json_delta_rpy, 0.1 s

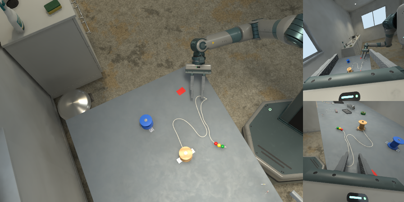R 372 -504 853, 65 47 -59, 58 -81 0, 40. L 543 67 1238, -18 -98 -7, -97 19 -16, 128. Camera 929 -123 2305, -24 -34 -91, -65 75 -11

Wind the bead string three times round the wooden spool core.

{}
